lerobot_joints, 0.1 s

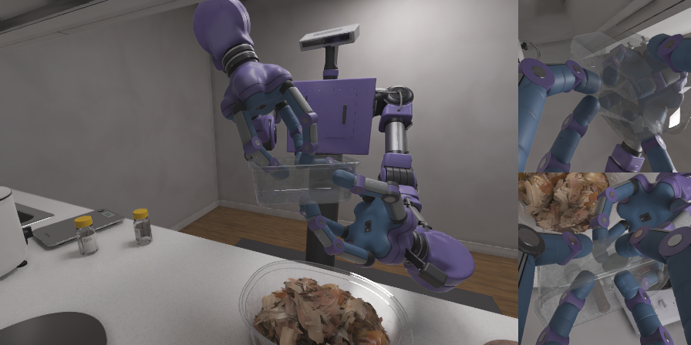R joints 69 -8 59 89 -150 17, 764 -47 291, 14 48 -87, 36 79 49, 39, tips 0 -29 179, 29 0 178, 0 29 179, -29 0 179. L joints 41 -4 50 -84 82 -80, 788 -3 245, 31 -81 50, 53 58 61, 67, tips 0 66 178, 19 0 173, 1 -20 174, -62 -3 179. Camera 1155 16 380, -93 -28 -25, -29 96 -1
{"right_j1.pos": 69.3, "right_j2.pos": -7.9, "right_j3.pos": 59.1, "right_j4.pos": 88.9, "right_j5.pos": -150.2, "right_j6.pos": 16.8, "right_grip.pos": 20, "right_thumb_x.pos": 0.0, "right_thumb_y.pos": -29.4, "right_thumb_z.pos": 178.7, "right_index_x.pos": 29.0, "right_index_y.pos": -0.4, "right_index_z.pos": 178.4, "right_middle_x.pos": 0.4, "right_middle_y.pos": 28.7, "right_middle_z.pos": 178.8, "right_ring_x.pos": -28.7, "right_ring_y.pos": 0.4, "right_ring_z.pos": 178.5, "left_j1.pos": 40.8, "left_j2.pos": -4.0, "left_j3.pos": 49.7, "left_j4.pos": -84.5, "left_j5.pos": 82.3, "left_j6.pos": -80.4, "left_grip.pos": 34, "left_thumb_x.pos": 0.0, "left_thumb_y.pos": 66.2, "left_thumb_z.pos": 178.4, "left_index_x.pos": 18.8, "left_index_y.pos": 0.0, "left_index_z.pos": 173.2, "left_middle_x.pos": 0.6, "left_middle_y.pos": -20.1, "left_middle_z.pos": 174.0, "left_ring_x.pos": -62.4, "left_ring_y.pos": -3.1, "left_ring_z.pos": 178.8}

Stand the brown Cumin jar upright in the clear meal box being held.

{"right_j1.pos": 69.6, "right_j2.pos": -7.7, "right_j3.pos": 58.9, "right_j4.pos": 89.3, "right_j5.pos": -150.5, "right_j6.pos": 17.1, "right_grip.pos": 24, "right_thumb_x.pos": 0.0, "right_thumb_y.pos": -35.4, "right_thumb_z.pos": 178.7, "right_index_x.pos": 36.0, "right_index_y.pos": -0.4, "right_index_z.pos": 178.4, "right_middle_x.pos": 0.4, "right_middle_y.pos": 35.7, "right_middle_z.pos": 178.8, "right_ring_x.pos": -35.7, "right_ring_y.pos": 0.4, "right_ring_z.pos": 178.5, "left_j1.pos": 40.8, "left_j2.pos": -4.0, "left_j3.pos": 49.7, "left_j4.pos": -84.5, "left_j5.pos": 82.3, "left_j6.pos": -80.4, "left_grip.pos": 26, "left_thumb_x.pos": 0.0, "left_thumb_y.pos": 57.2, "left_thumb_z.pos": 177.1, "left_index_x.pos": 19.3, "left_index_y.pos": 0.0, "left_index_z.pos": 173.3, "left_middle_x.pos": -1.2, "left_middle_y.pos": -19.1, "left_middle_z.pos": 173.8, "left_ring_x.pos": -48.2, "left_ring_y.pos": 6.6, "left_ring_z.pos": 176.5}
